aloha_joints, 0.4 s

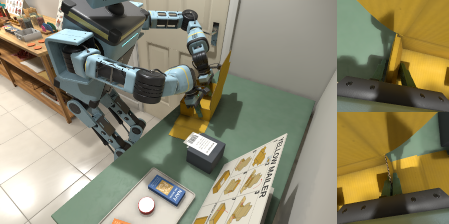R joints 115 19 -110 101 -122 73 -79, 538 -68 35, 41 -7 -91, -17 -99 0, 2. L joints 114 36 -110 104 -122 60 -108, 560 157 27, 40 -5 -92, -13 -99 0, 37. Torso joints 402. Base. Camera 626 -886 715, -23 74 -64, 96 29 0
[1.988, 0.634, -1.912, 1.812, -2.129, 1.054, -1.884, 0.34, 2.015, 0.333, -1.927, 1.755, -2.121, 1.270, -1.382, 0.02, 0.402, 0.000, 0.000, 0.000]

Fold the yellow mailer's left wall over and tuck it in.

[1.988, 0.664, -1.917, 1.811, -2.127, 1.037, -1.911, 0.00, 2.011, 0.331, -1.928, 1.744, -2.112, 1.264, -1.396, 0.00, 0.401, 0.000, 0.000, 0.000]
